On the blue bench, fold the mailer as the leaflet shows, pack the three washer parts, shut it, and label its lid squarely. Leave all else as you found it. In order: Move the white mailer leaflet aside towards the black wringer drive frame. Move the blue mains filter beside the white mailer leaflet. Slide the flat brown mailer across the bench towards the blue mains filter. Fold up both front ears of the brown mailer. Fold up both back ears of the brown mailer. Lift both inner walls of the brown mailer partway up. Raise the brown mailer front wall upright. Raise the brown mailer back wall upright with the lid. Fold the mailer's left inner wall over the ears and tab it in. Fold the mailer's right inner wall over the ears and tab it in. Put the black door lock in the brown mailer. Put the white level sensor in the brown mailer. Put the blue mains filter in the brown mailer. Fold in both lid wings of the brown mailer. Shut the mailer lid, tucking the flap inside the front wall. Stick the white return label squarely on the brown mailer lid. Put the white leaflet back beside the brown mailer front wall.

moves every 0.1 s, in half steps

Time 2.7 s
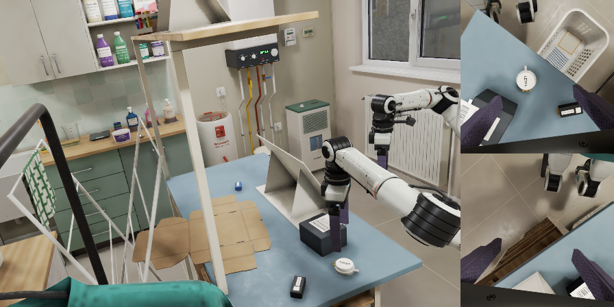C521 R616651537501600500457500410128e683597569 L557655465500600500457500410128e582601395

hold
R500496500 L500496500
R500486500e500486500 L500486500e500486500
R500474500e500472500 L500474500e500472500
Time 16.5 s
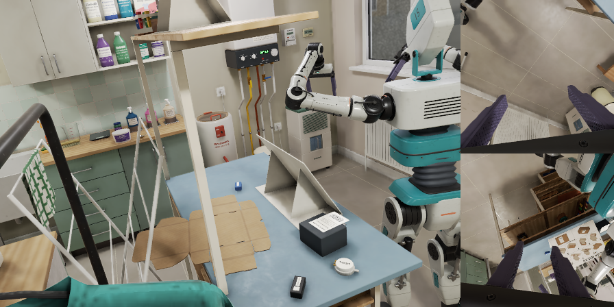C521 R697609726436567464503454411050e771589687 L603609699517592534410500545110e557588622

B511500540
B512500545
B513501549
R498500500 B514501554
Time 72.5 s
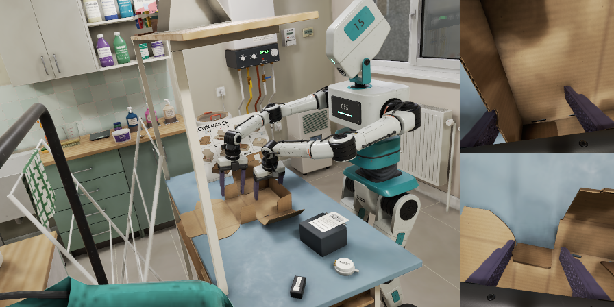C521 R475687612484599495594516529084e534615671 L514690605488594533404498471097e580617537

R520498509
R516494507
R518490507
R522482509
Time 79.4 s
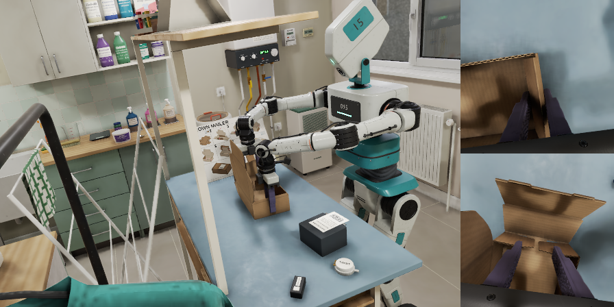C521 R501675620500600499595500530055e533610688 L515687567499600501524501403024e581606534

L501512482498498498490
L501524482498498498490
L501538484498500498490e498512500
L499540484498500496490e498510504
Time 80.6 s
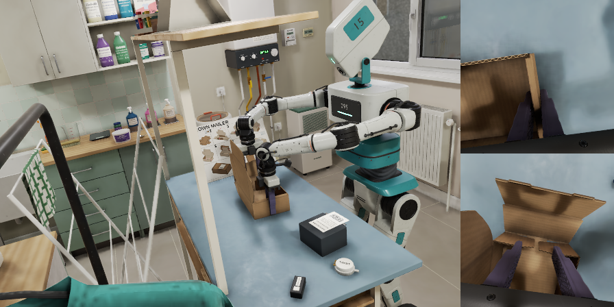C521 R501675620500600499595500530055e532609688 L515689566499600500525500403012e581607534

L500490494500500498494
L500486494500500498500
L500490496500500498495
L498496494502500498495
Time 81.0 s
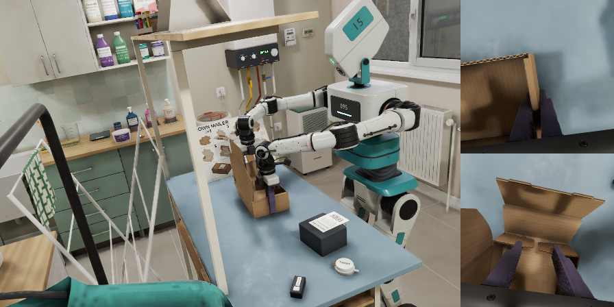C521 R501675621501600500595500530055e533609688 L515688566500600499525499403009e581606534

L498496496504500500495
hold
hold
hold
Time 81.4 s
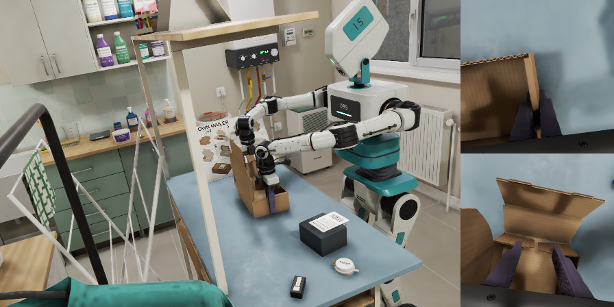C521 R501675620501600500595500530055e533609688 L515688566500600498525498403009e581606534

L500502496504500500505
L500508498
L498520498
L498528498
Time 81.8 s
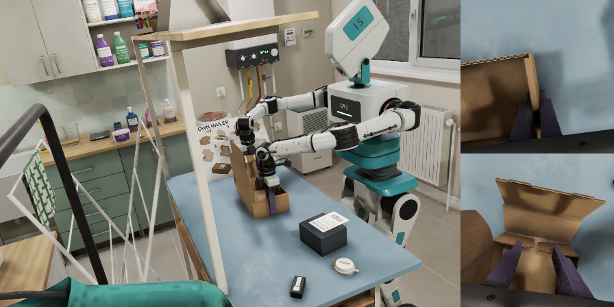C521 R501675620500600500595500530055e532609688 L515690565500600500525500403009e581607533

L500524498
hold
hold
hold
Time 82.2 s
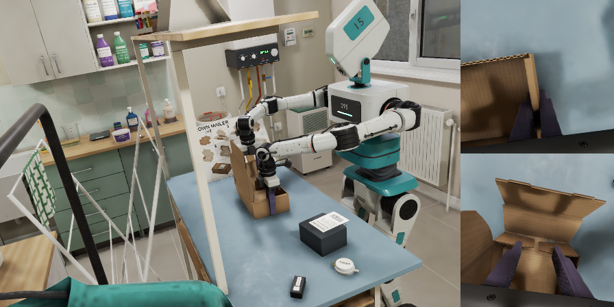C521 R501675620500600499595500530055e532609688 L515690565499600499525500403009e581607534

R500488498 L500524500502500498490
R507450488500502498500
R530440451484514501500 L500520500
R554456419470528503460
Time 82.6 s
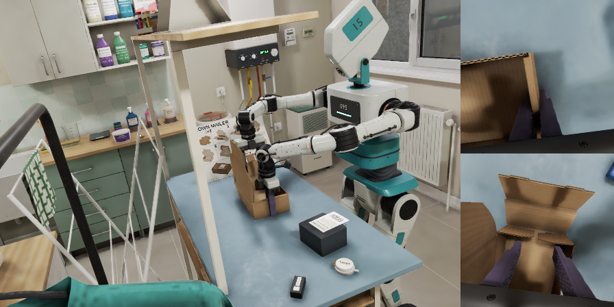C521 R504666615500600495597501525057e532607688 L515691565500600500525500403009e581608534

R564478405456538506460
R566490399446546508460e504526542 Le500506496
R559498395442552507500
R551506390438554507460
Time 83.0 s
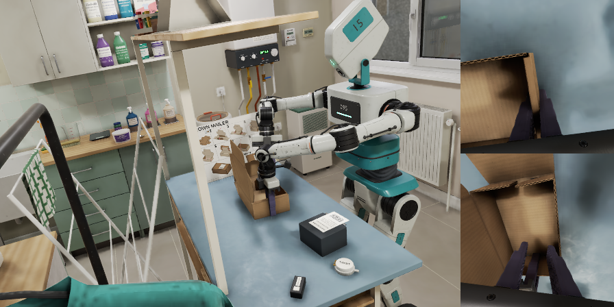C521 R518663594487591461599510489024e533612694 L515691565500600500525500403009e581608534

R533516384438552507476
R519524385444546505500
R508524406456534504500
R503520436470522503500
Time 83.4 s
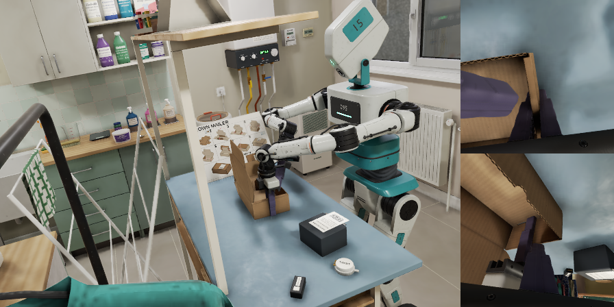C521 R524667570466569436589502454000e535627687 L515691565500600500525500403009e581608534

R499524468486512503500
R496532490 L500514500
R496534498 L500518500
R498540502 L500520500
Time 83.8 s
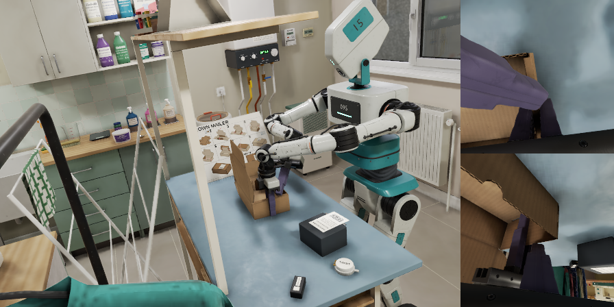C521 R525670566461563433587500450000e536633685 L515691565500600500525500403009e581608534

R496548506504502498500
R496556508
R496558506
hold
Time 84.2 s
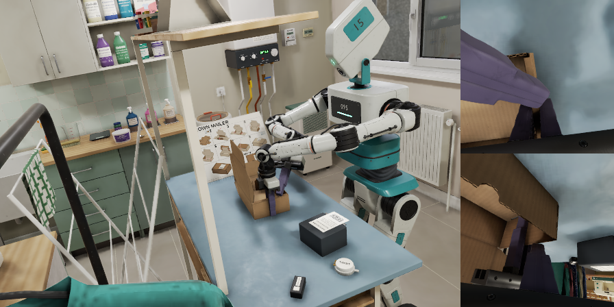C521 R525670566459560431586500450000e537635686 L515691565500600500525500403009e581608534

hold
R494566508
R494574508 L500520500500500498510
L500520500500500498505
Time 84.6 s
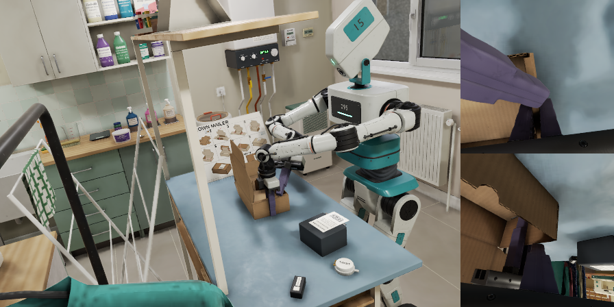C521 R525670566459558430587501450000e537636686 L515691565500600499525499403009e581608534

hold
hold
hold
hold
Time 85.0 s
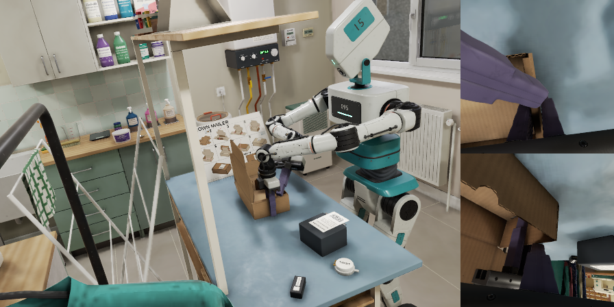C521 R525670565459558430587501450000e537636686 L515691565500600499525499403013e581608534

R494574508
hold
hold
hold
L500504504
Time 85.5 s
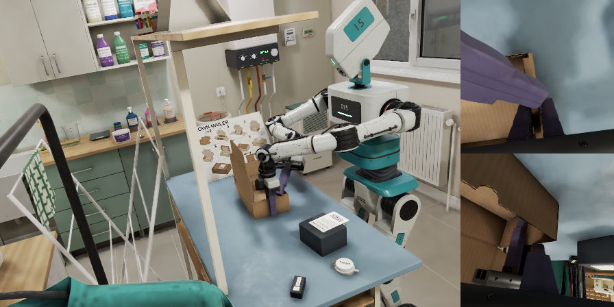C521 R525670566459558430587501450000e538636686 L515691565500600499525499403013e581608534

L500488504
R494574508 L496486500
L496492494502500500500
hold
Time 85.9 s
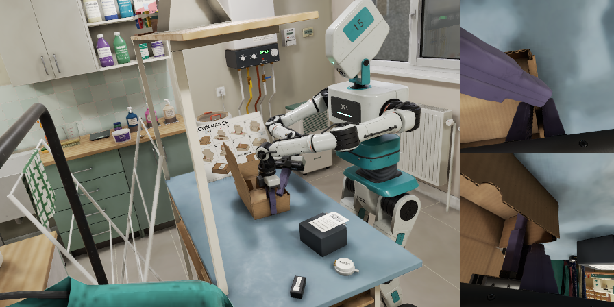C521 R525670565459558429587501450000e538637686 L516689566500600500525500403014e581607533

hold
hold
L494500494500500500495
L496498492
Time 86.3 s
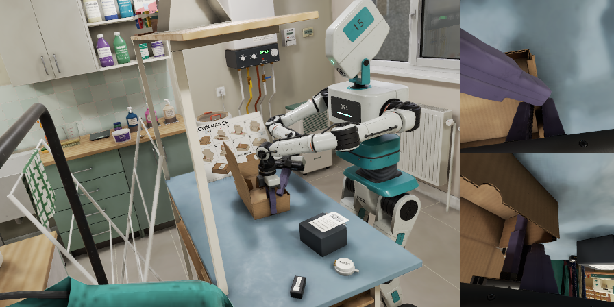C521 R525670565459558429587500450000e538637686 L516689566500600500525500403014e581607533

hold
L496504496500500498500
R495576512
R494578510
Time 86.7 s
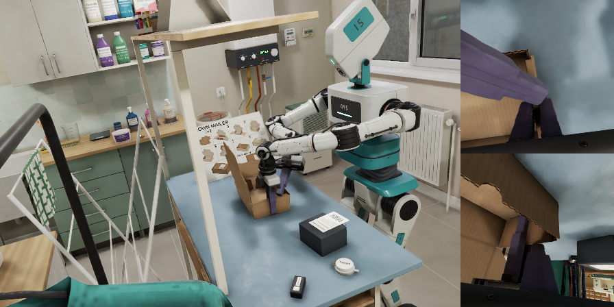C521 R525670565459558429587501450000e538637686 L516688565500600500525500403009e582607533

R494582510
hold
R493584512
hold
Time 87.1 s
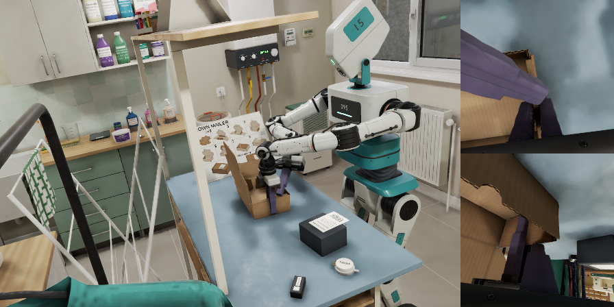C521 R525670565459557429587501450000e538637687 L516688565500600500525500403009e582607533

hold
R494564510e500494490
R494544510
R494518506 L496504494
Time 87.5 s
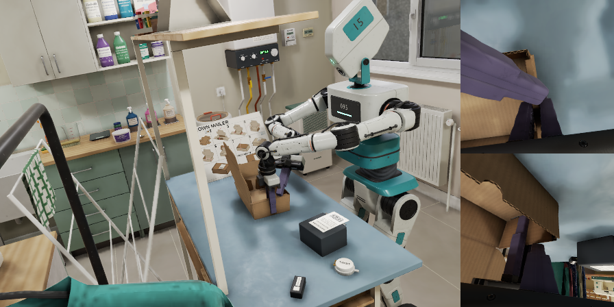C521 R525670565460560431587500450000e537635686 L516688566500600500525500403010e581606533

R496494508
R499472528
R502456550506498498500
R493460572512492497500
